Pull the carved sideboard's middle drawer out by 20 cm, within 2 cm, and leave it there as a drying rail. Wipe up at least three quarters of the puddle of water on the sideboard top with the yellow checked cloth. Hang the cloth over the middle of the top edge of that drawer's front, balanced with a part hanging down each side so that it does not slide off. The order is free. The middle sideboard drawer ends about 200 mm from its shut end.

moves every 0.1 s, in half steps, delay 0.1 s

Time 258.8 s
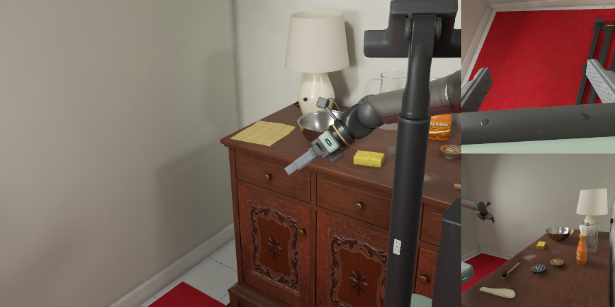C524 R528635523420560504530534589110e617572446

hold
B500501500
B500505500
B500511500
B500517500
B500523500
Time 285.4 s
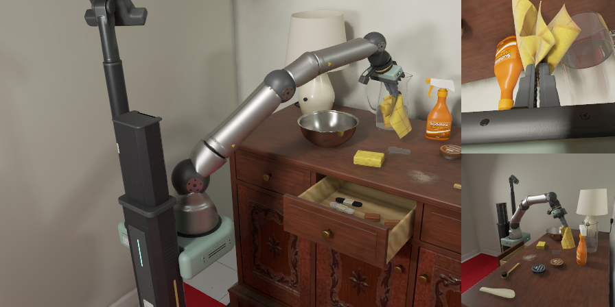C524 R637643663543585530444500583003e532611608

R524576487497488503500
R516574482496486505500
R508572481497486503500
R499566476497486503500
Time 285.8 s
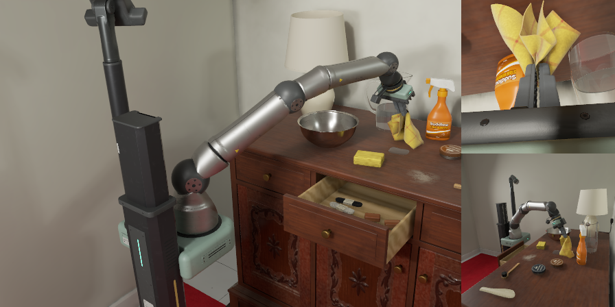C524 R642660660538587532435500576003e537617605

R492560472496486505500
R488560471496486505500
R488558471496486505500
R488548474496488505500
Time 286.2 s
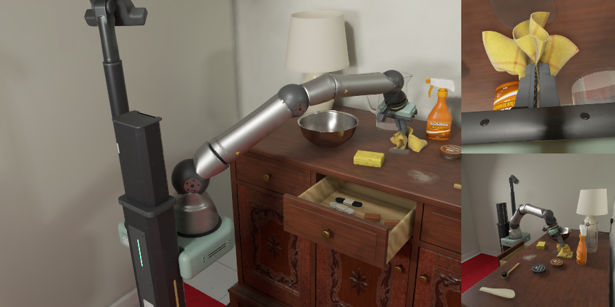C524 R640673654532589533428500569003e538617599

R490542478497490503500
R490532484499492502500
R495522488499494502500
R497512495
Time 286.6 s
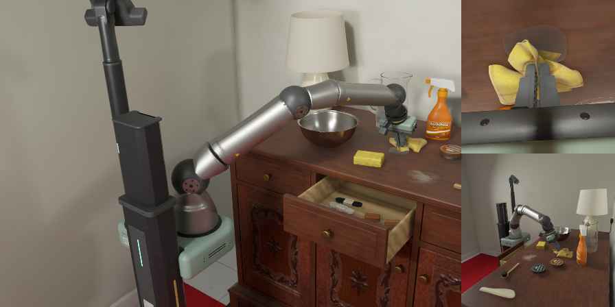C524 R638682649528590534423500563003e539617595

hold
hold
hold
R512502486
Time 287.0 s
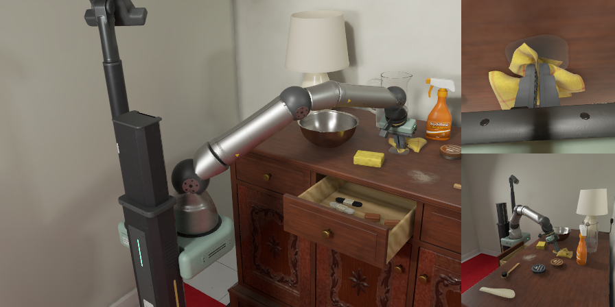C524 R638682649527590534422500563003e539617595

R525502474497500500500
R537500463
R537500463
R519500474
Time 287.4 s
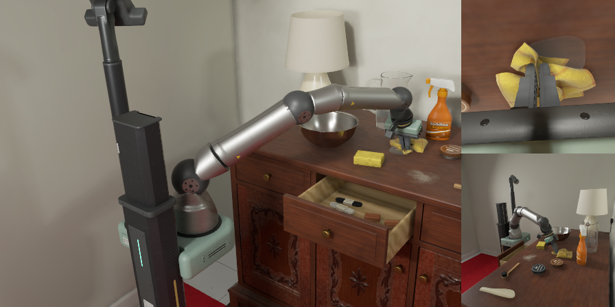C524 R645682642527590533422500563003e543624594

R495500496
R471500515
R455500528e475452492
R446500536
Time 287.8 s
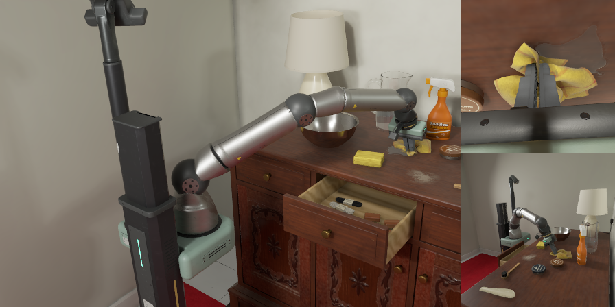C524 R641682643527590533422500563003e540618593

R446500536499498502500
R447500534
R451500530
R469500515
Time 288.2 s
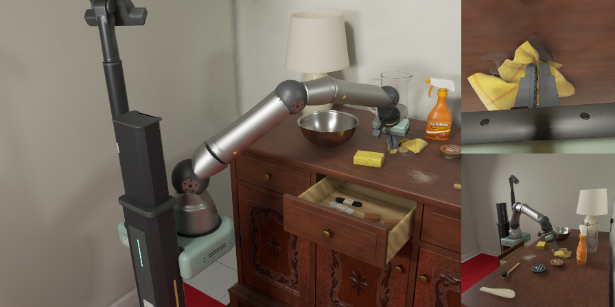C524 R630682651527591533422500563003e533609594

R490500499
R518502479
R537500463
R543500455
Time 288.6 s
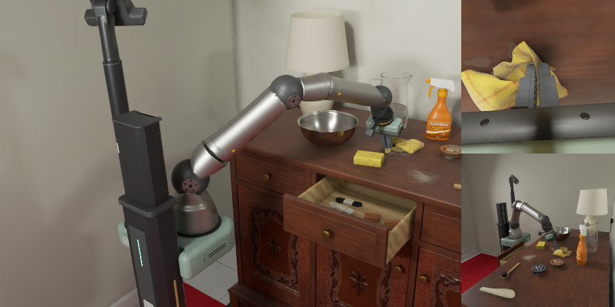C524 R629682649527591533422500563003e534610592

R543500455
R546500455
R543502458
R526500472
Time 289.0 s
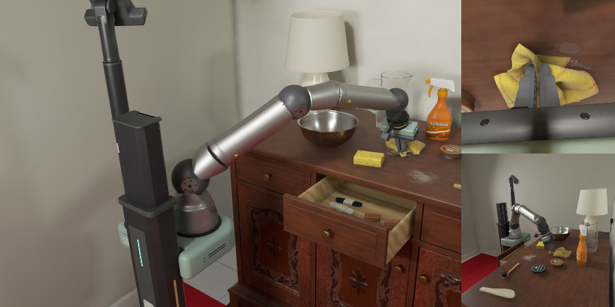C524 R640682638526591533422500562003e540618590

R506500487
R479500509
R458500525
R447500534
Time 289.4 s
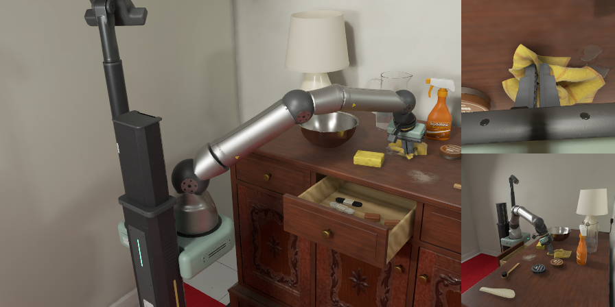C524 R637682639527591533422500563003e537614589

R447500534
R447500534
R449500533
R462500523
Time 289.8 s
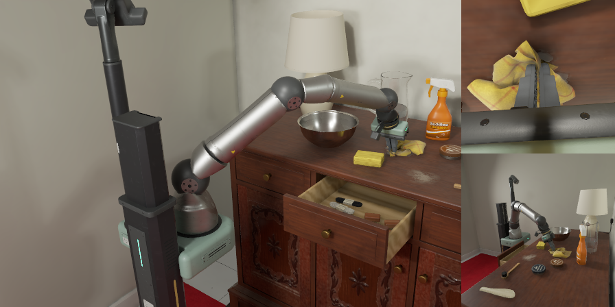C524 R627682645527591533422500563003e530605590

R481500507
R509500484
R533500465
R545502457
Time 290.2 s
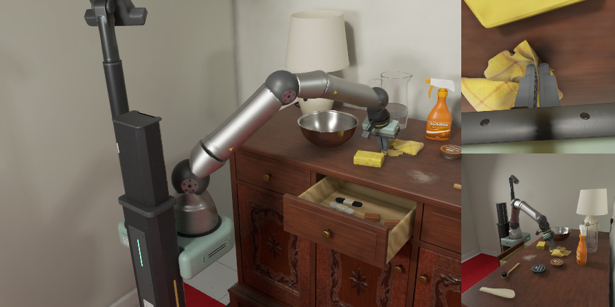C524 R625682645527591533422500563003e531605589

R546500455
R545500457
R542500457
R531502466
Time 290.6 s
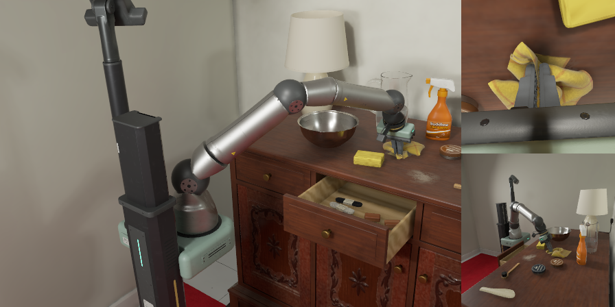C524 R635682635526591533422500562003e536612586

R515500479
R487500502
R465498520
R455492528e473464498
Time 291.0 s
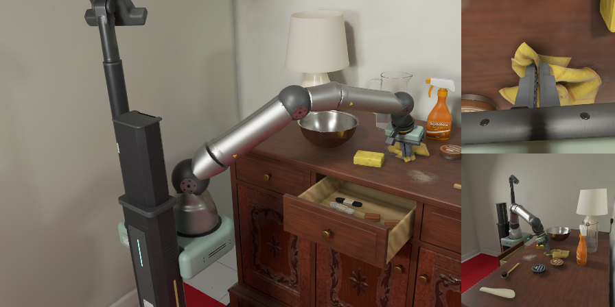C524 R636682633527591533422500562003e535610585

R461480527
R477456515
R491434508
R497420500
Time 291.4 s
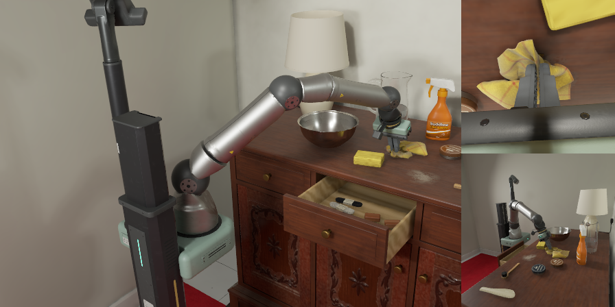C524 R629675637527591533422501563003e530604586

R497410500
R497402497
R494400495
R486398486
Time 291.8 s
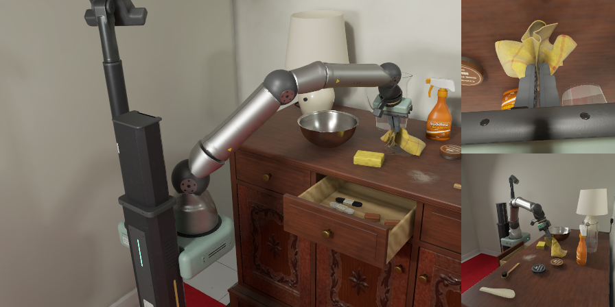C524 R628655637527591533422500563003e527601587

R475400476
R466406466500504500500
R458418459499508502500
R444442445497516503500
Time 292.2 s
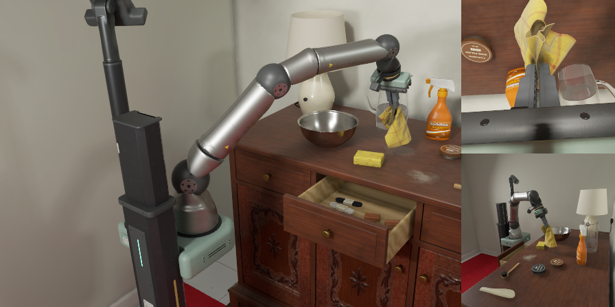C524 R621631630528591532424501565003e519594585

R433470430496524505500
R424494422496528505500
R423514424498528506500
R424528425496528507500
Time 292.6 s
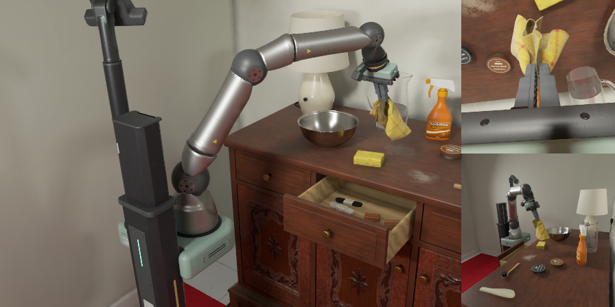C524 R607629616530592525436500577003e499581581

R429536426495528506500
R438536437495524506500
R451526450496520505500
R474514472
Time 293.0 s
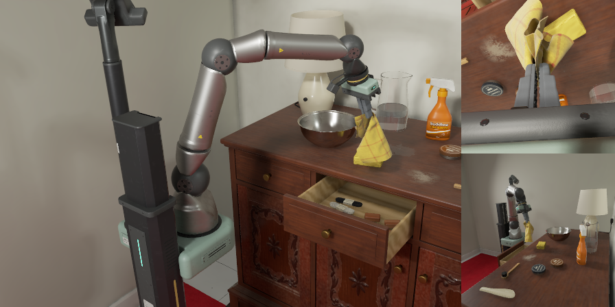C524 R592636601531594516452500588003e483575582

R491504492
hold
R500500500
hold
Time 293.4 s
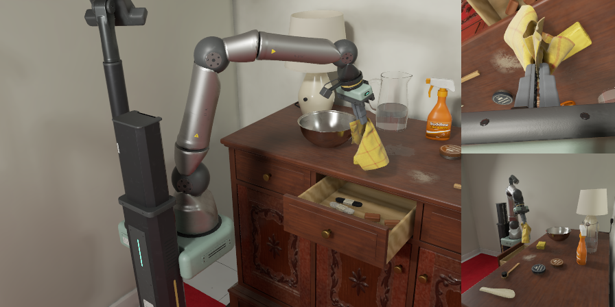C524 R590637599530594515455501589003e482575582

hold
hold
hold
hold
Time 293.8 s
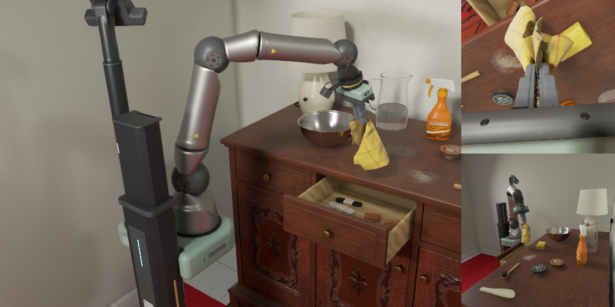C524 R590637599530594515455501589003e482575582

hold
hold
hold
hold
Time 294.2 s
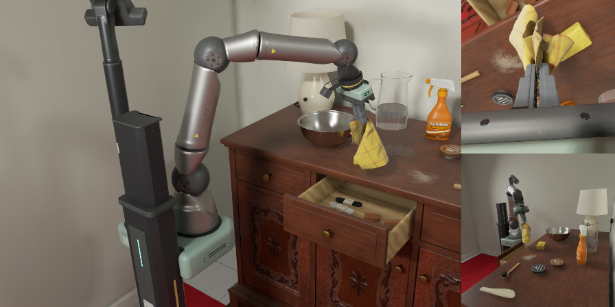C524 R590637599530594515455501589003e482575582

hold
hold
hold
hold
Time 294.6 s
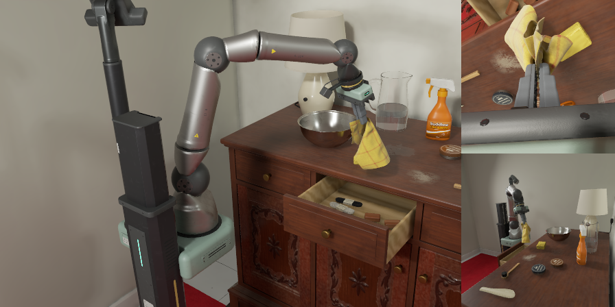C524 R590637599530594515455501589003e482575582

hold
hold
hold
hold
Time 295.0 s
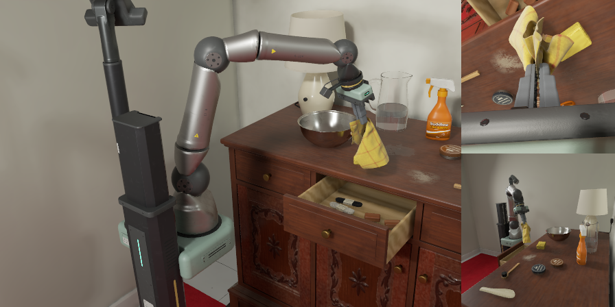C524 R590637599530594515455501589003e482575582

hold
hold
hold
hold
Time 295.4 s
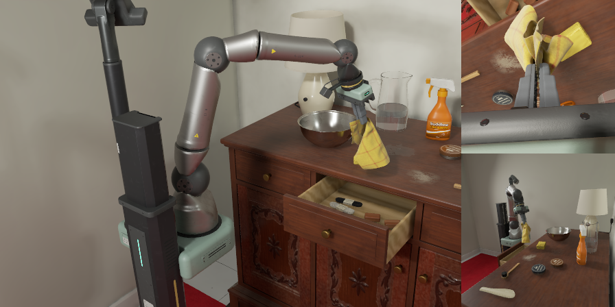C524 R590637599530594515455501589003e482575582

hold
hold
hold
hold
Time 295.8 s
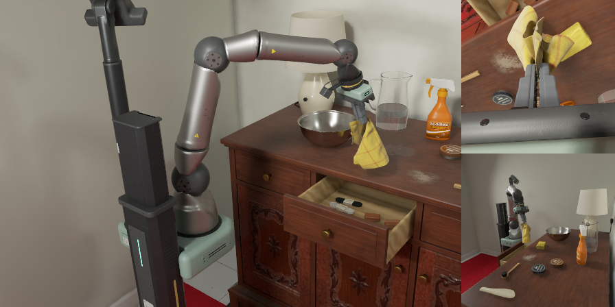C524 R590637599530594515455501589003e482575582

hold
hold
hold
hold
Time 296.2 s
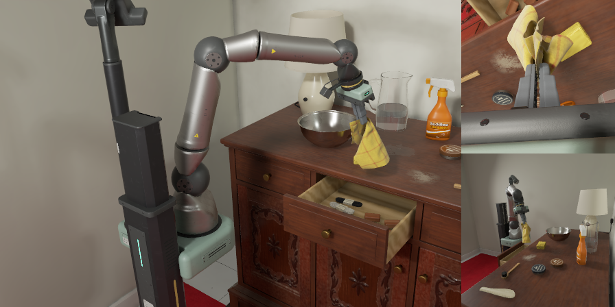C524 R590637599530594515455501589003e482575582

hold
hold
hold
hold
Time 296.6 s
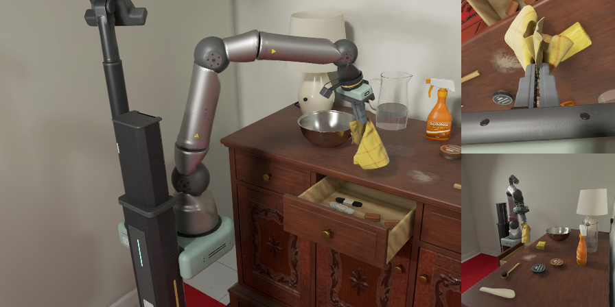C524 R590637599530594515455501589003e482575582

hold
hold
hold
hold
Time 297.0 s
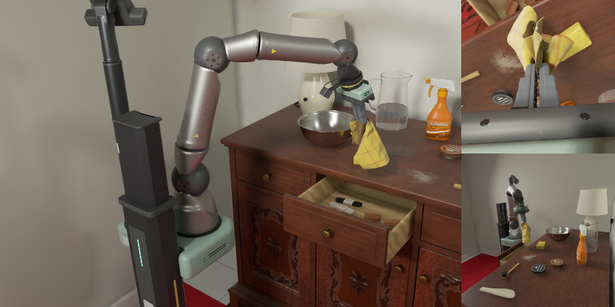C524 R590637599530594515455501589003e482575582

hold
hold
R492510491500502500500
R480520480
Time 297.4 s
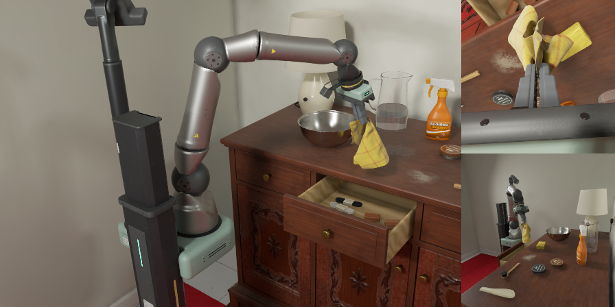C524 R589638598530594515455501589003e482575582

R468532467
R460544458
R456548452
R454550453
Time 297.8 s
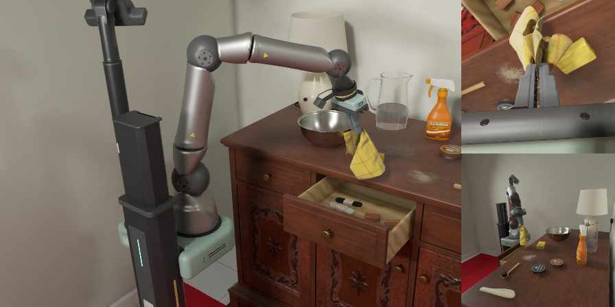C524 R581646590531594515455501590003e474573582

R457552455502500501500
R460554458
R466558463500500500500
R469558466
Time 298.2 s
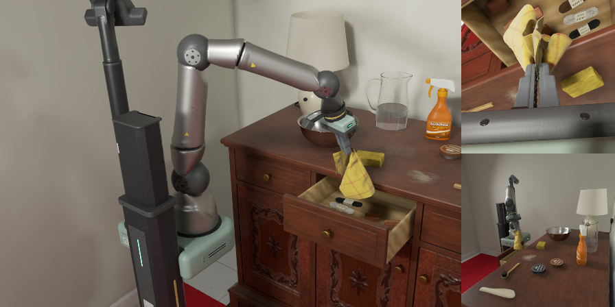C524 R573657581530594515456500590003e470573583

R472558468
R472558468
R472554468
R472548468
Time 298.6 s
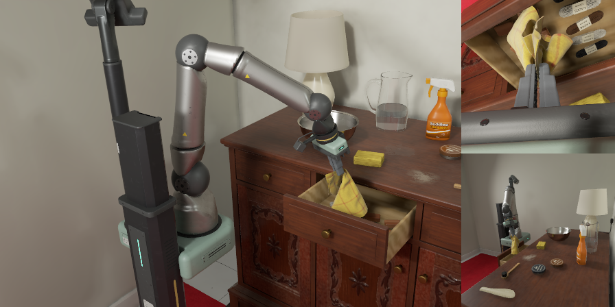C524 R567670574531594515455500590003e470573581

R470542467
R469540466
R470538467
R475538471
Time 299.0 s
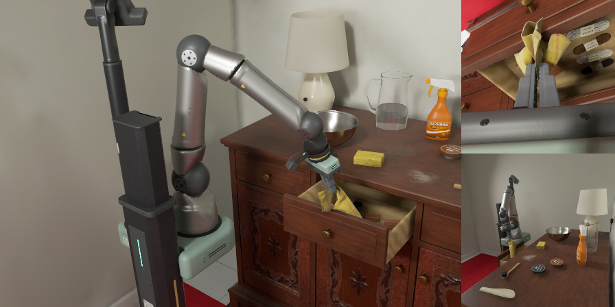C524 R560679567531594515455500590003e471573580

R480542478
R486544486
R492544491
R494546492e525506474
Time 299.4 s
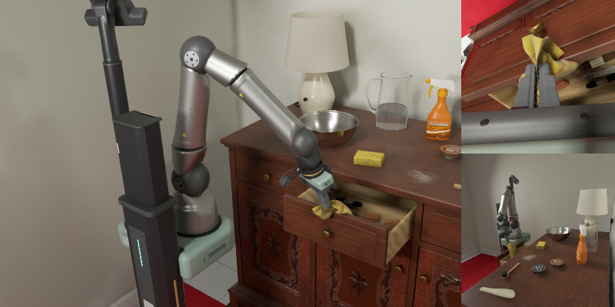C524 R556690562531594515455500590003e476574577

R495544493
R495542493
R497534497
R497522497
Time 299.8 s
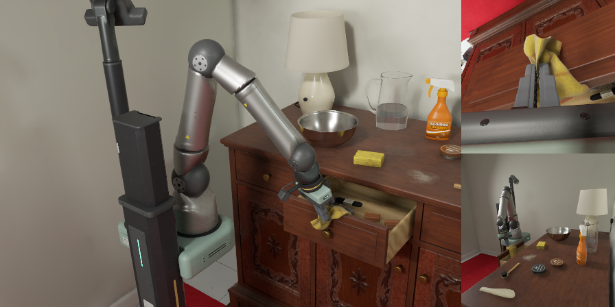C524 R555699561531594515455500589003e481576571

R498510499
hold
R500500500
hold
